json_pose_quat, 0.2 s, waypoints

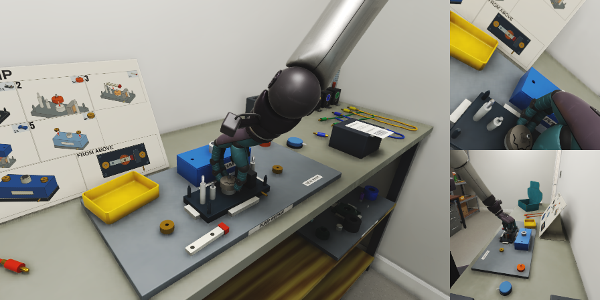R 502 220 58, 0 0 -100, 97 26 0, 31, tips 15 22 124, 24 69 126, 6 68 125, -10 42 56, -22 42 51. Camera 72 455 369, 80 -41 -45, -43 -90 5
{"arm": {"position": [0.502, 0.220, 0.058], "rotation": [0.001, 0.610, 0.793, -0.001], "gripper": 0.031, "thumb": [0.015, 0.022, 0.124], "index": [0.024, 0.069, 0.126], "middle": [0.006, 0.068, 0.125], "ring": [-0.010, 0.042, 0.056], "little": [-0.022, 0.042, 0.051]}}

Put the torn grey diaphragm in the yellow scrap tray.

{"arm": {"position": [0.502, 0.220, 0.059], "gripper": 0.016, "thumb": [0.016, 0.029, 0.123], "index": [0.023, 0.064, 0.124], "middle": [0.006, 0.064, 0.124], "ring": [-0.010, 0.043, 0.056], "little": [-0.021, 0.042, 0.051]}}
